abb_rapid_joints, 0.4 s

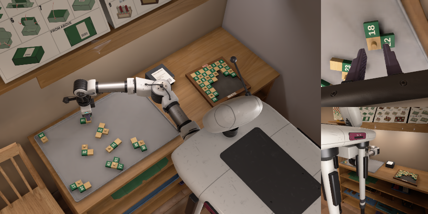R joints 14 96 -91 70 -84 91 -10, 825 225 56, 0 -1 -100, 92 -40 0, 31. Torso joints 557. Base. Camera -171 602 1593, 44 -37 -82, -62 -78 3
MoveAbsJ [14.2,95.6,-91.2,70.4,-84.5,91.1,-10.1], vmax, fine, tool0;
g_MoveTo 30.6;
Set_torso [556.7];
Set_base [0.0,0.0,0.0];

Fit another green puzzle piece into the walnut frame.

MoveAbsJ [14.0,94.1,-92.3,70.6,-85.5,89.5,-9.8], vmax, fine, tool0;
Set_base [0.1,0.0,0.0];
